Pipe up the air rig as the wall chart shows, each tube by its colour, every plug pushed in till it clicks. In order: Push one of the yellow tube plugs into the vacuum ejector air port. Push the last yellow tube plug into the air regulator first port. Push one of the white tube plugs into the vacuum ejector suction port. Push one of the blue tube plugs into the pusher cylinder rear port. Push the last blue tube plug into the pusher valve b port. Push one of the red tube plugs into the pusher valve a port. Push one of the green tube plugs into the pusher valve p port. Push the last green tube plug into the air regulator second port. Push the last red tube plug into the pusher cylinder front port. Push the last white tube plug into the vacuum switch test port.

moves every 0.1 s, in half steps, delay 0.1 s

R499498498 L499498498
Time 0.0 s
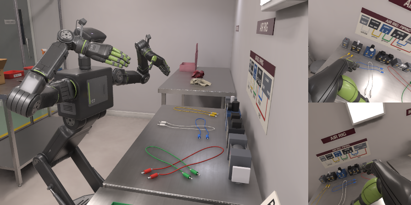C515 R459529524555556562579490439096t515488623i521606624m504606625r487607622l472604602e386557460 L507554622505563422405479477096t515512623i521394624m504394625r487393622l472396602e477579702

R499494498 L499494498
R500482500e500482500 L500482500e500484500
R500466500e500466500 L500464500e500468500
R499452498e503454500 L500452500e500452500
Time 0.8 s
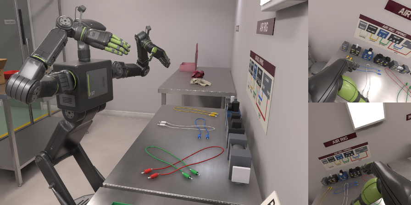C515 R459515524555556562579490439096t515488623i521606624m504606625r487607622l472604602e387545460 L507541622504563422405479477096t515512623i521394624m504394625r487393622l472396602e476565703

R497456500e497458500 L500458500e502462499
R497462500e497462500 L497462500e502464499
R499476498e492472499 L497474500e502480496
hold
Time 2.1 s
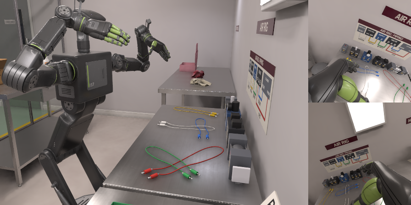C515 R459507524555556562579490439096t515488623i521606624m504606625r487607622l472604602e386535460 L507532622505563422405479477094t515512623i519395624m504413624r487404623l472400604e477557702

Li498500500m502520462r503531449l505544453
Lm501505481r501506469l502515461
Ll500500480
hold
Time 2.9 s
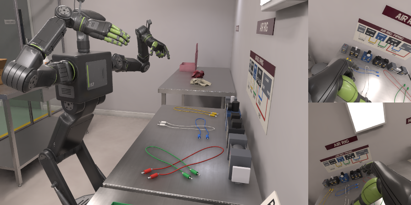C515 R459507524555556562579490439096t515488623i521606624m504606625r487607622l472604602e386535460 L509534622505563422405479477059t515504624i515403625m506457575r490460566l479461560e477559702

L562560502507484499500t500489490i501515483
L569568504510480497500t501488484i501511486
R497498500 L574574503513476497500t501490487i501510494
L574576503514472498500t501488492i501510499
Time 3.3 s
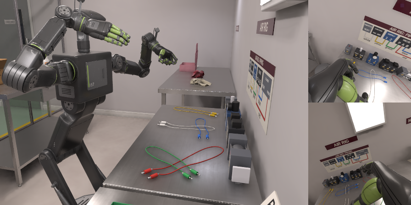C515 R459507524555556562579490439096t515488623i521606624m504606625r487607622l472604602e386535460 L522547623512567426407481468034t516488614i516423609m506457575r490460566l479461560e476568700

L572574501514472498500t501490497i501506499
L562564499514476498500t500496499i500504499
L556556497513478500500i500502500e504408517
L548550501511480501500t500501500e498352520
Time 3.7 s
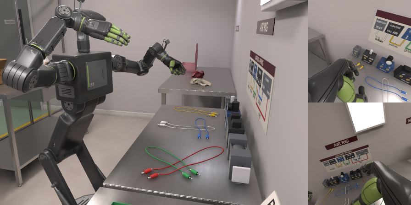C515 R459507524555556562579490439096t515488623i521606624m504606625r487607622l472604602e386535460 L539564624525574438415486450017t517476606i517432607m506457575r490460566l479461560e475563702

L538542504508482501500t500497500e498328501
L531534502507484502500t500496500e513358475
L528534499507486502500t500499499i500502499
L533532498508486501500t500498500i500501500
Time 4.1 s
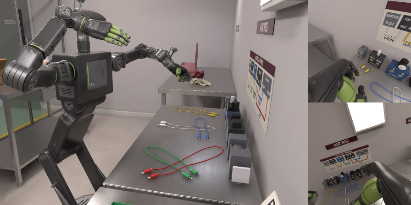C515 R459507524555556562579490439096t515488623i521606624m504606625r487607622l472604602e386535460 L548575625532579447422490438015t517475606i517433608m506457574r490460566l479461560e476532702

L547550502510480502500t500498499i500503499m500500499r500500499
L562568502511474504500t501495499i501505498m500500497r500500497l500500498
L569580501514472504500t501500500i500499500m500499500r501500500l501500500
L569584501515472505500t500501501m500500501r500500501l500500501
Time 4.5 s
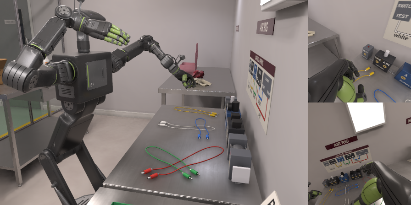C515 R459507524555556562579490439096t515488623i521606624m504606625r487607622l472604602e386535460 L559586625538582458432494427011t517472605i518436607m506457573r490460565l479461559e487518688

L565582499514476507500m500500502
L558578500510478505500
L549568502507484502500
L538558504504490502500
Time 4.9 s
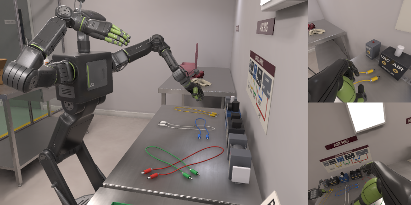C515 R459507524555556562579490439096t515488623i521606624m504606625r487607622l472604602e386535460 L574605625540587473446499416013t517473606i517433608m506457574r490460566l478461560e503519666

L525546502
L516534500
L507520499
hold
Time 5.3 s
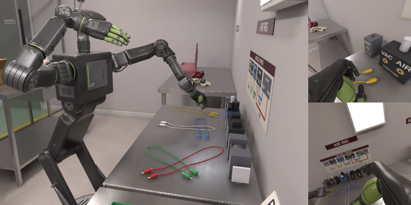C515 R459507524555556562579490439096t515488623i521606624m504606625r487607622l472604602e386535460 L581616625540588476450500413013t517473606i517433608m506457574r490460566l478461560e508526658

hold
L498496501
hold
hold
hold
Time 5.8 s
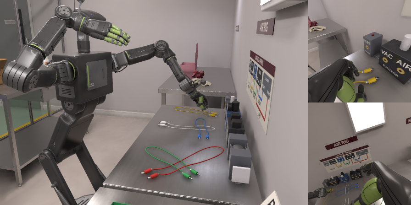C515 R459507524555556562579490439096t515488623i521606624m504606625r487607622l472604602e386535460 L581617625541588476450500413013t517473606i517433608m506457574r490460566l478461560e508527658

hold
L498496501
L496494501
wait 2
L498498501
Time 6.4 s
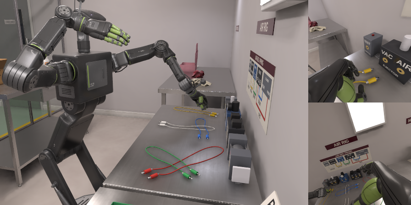C515 R459507524555556562579490439096t515488623i521606624m504606625r487607622l472604602e386535460 L581616625541588476450500413013t517473606i517433608m506457574r490460566l478461560e508527658

hold
L503504497e505494478
L516518491501500502500e512486437
L524520488e513484417
L513510491e507490447
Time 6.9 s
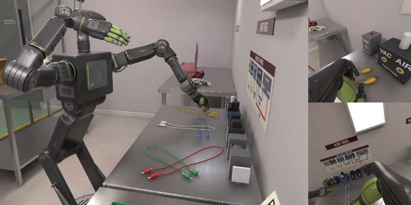C515 R459507524555556562579490439096t515488623i521606624m504606625r487607622l472604602e386535460 L583619624540588476450500414013t517473606i517433608m506457574r490460566l478461560e510525652

L502500499e500494482
hold
hold
hold
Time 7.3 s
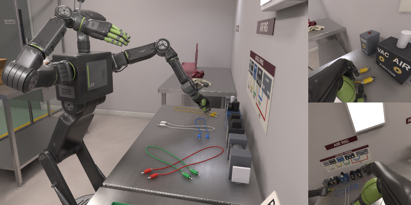C515 R459507524555556562579490439096t515488623i521606624m504606625r487607622l472604602e386535460 L585620623540588477450500414013t517473606i517433608m506457574r490460566l478461560e510524645

hold
hold
hold
hold
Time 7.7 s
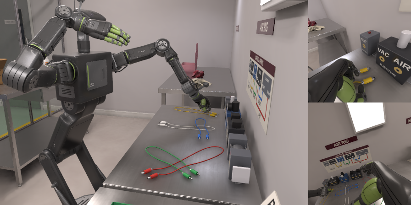C515 R459507524555556562579490439096t515488623i521606624m504606625r487607622l472604602e386535460 L585620623540589477450500414013t517473606i517433608m506457574r490460566l478461560e510524645

hold
L502494499499502498500
L503494497
hold
hold
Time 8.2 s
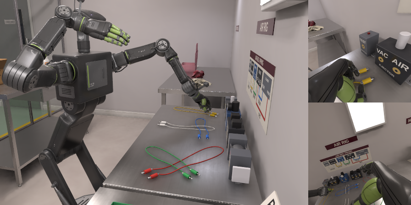C515 R459507524555556562579490439096t515488623i521606624m504606625r487607622l472604602e386535460 L585619623540588476449500414013t517473606i517433608m506457574r490460566l478461560e510524645

hold
L498496501
hold
L500496500
L503494500
hold
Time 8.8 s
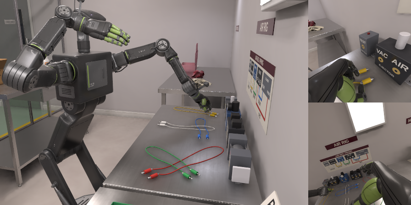C515 R459507524555556562579490439096t515488623i521606624m504606625r487607622l472604602e386535460 L585619623540588476449500414013t517473606i517433608m506457574r490460566l478461560e510524645

hold
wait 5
L500496500
L502496499
L502496499
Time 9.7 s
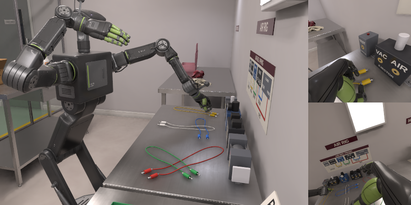C515 R459507524555556562579490439096t515488623i521606624m504606625r487607622l472604602e386535460 L586618622541588476449500414013t517473606i517433608m506457574r490460566l478461560e510523645

L500496500
hold
hold
L500496500
L503494500
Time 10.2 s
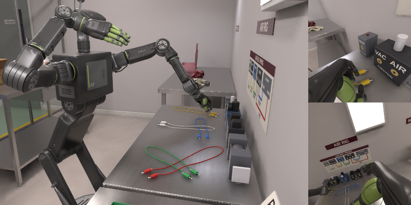C515 R459507524555556562579490439096t515488623i521606624m504606625r487607622l472604602e386535460 L587618622540588476449500414013t517473606i517433608m506457574r490460566l478461560e510523645

hold
hold
hold
L499496498
hold
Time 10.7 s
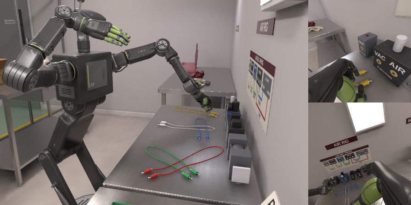C515 R459507524555556562579490439096t515488623i521606624m504606625r487607622l472604602e386535460 L587618622540588476449500414013t517473606i517433608m506457574r490460566l478461560e510523645

L500494500
L501496502498500501500
hold
hold
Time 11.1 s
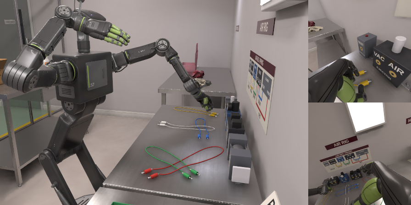C515 R459507524555556562579490439096t515488623i521606624m504606625r487607622l472604602e386535460 L588617622540588475449499414013t517473606i517433608m506457574r490460566l478461560e510523645

hold
Lt500495500i500505500
hold
Li500505500
Li500505500
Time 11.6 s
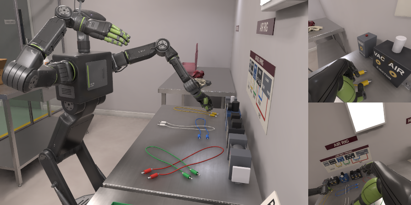C515 R459507524555556562579490439096t515488623i521606624m504606625r487607622l472604602e386535460 L588617622540588475449499414007t517469607i518437608m506457574r490460566l478461560e510523645

Lt500499500i500505500
Lt500498500i500505500
Lt500497500i500505500
Lt500497500i500505500
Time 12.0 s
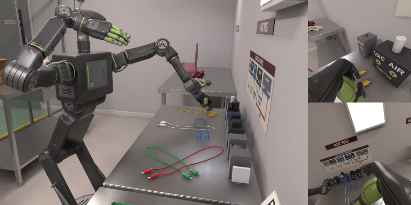C515 R459507524555556562579490439096t515488623i521606624m504606625r487607622l472604602e386535460 L588617622540588475449499414002t517466607i518443608m506457574r490460566l478461560e510523645

Lt501497500i501505500
Lt500497500
Lt500497500
Lt500497500
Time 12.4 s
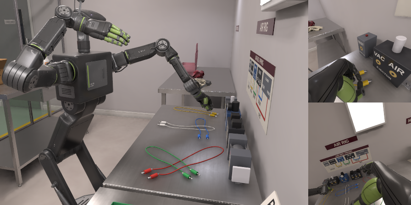C515 R459507524555556562579490439096t515488623i521606624m504606625r487607622l472604602e386535460 L588617622540588475449499414000t518463607i519448608m506457574r490460566l478461560e510523645

Lt500496500
Lt500495499i500501499
Lt501495497i501506497m500500499r500500499l501500499
Lt500498498i500504498m500500497r500500497l501500497
hold
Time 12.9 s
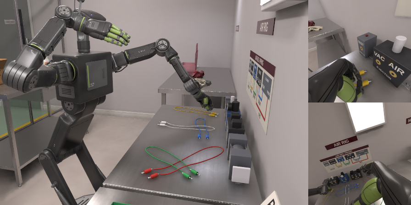C515 R459507524555556562579490439096t515488623i521606624m504606625r487607622l472604602e386535460 L588617622540588475449499414000t517459607i519448608m506457574r490460566l479461560e510523645

Lm500500498r500500498
L497496500t500501499i500498499
L497494500t500508501i499490500m500500502r500500502l500500502e500502506
Lt500511500i498485500e501506507
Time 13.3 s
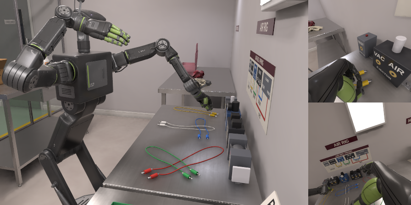C515 R459507524555556562579490439096t515488623i521606624m504606625r487607622l472604602e386535460 L588617622540588475449499414000t517461606i519448607m506457571r490460563l479461557e510523645

Lt500510500m500500502r500500502
Lt500506500m500500501r500500501l500500501
L497494503m500500501r500500501
L493482504e496496520
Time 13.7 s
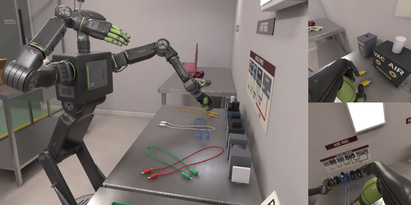C515 R459507524555556562579490439096t515488623i521606624m504606625r487607622l472604602e386535460 L588617622540588475449499414012t517472606i517434608m506457574r490460566l478461559e510524646

L488466505e491494539
L480448507e484488556
L468434509e477476556
L455426512499502498500
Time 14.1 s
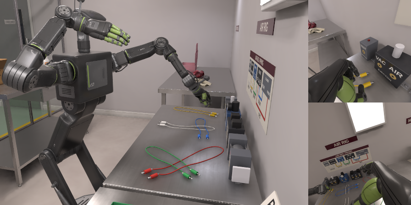C515 R459507524555556562579490439096t515488623i521606624m504606625r487607622l472604602e386535460 L584609623540588475449499414013t517473607i517434608m506457574r490460566l478461559e508522654

L445426513
L445436510
L450448509
L460460508
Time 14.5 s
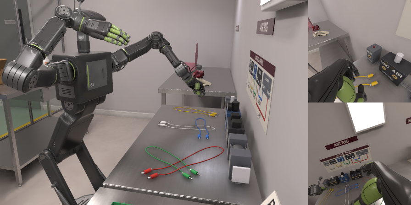C515 R459507524555556562579490439096t515488623i521606624m504606625r487607622l472604602e386535460 L573594626540588475449499414013t517473607i517434608m506457574r490460566l478461559e501514666

L470472505
L481486503
hold
L498498501
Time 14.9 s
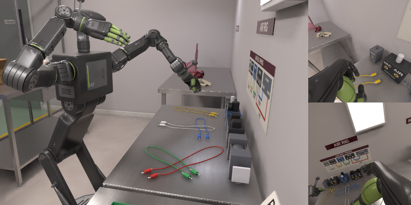C515 R459507524555556562579490439096t515488623i521606624m504606625r487607622l472604602e386535460 L568590627540588475449499414013t517473607i517434608m506457574r490460566l478461559e497510671

hold
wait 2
L498496501502500499500
L501494510
L505488522502500499500
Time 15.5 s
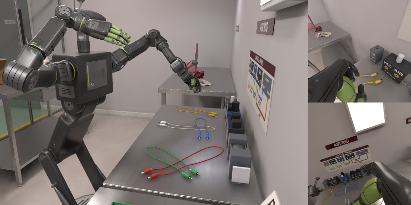C515 R459507524555556562579490439096t515488623i521606624m504606625r487607622l472604602e386535460 L568589627540588475449499414013t517473607i517434608m506457574r490460566l478461559e497510671

L510478536502498496500
L513472552503496495500
L513470568505496493500
L512468579505496493500e469522556
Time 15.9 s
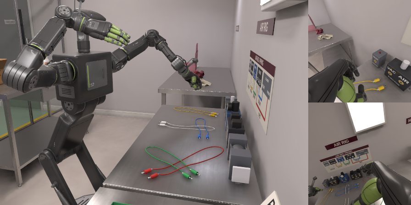C515 R459507524555556562579490439096t515488623i521606624m504606625r487607622l472604602e386535460 L571586634543588477450502413013t517473607i517434608m506457574r490460566l478461559e494511676

L510470586505496493500e464532565
L506476590503494495500e462540564
L503486592505494496500e460548564
L497498589e460562561
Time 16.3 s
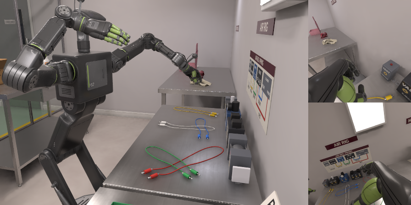C515 R459507524555556562579490439096t515488623i521606624m504606625r487607622l472604602e386535460 L573580653547586482453507412013t517473607i517434608m506457574r490460566l478461559e486517689

L492510580503498500500e462572554
L491524563503500503500e470588544
L492538546502504506500e478600532
L494546526500506506500e484604519
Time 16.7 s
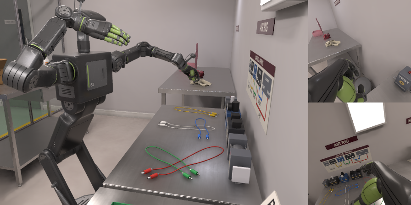C515 R459507524555556562579490439096t515488623i521606624m504606625r487607622l472604602e386535460 L572582671546587484454508411013t517473607i517434608m506457574r490460566l478461559e477533702

Re503502500 L494552505498504504500e491608505
L495550488500498503500e502608490
L499546472497496503500e512608474
L501542455497496503500e519604460
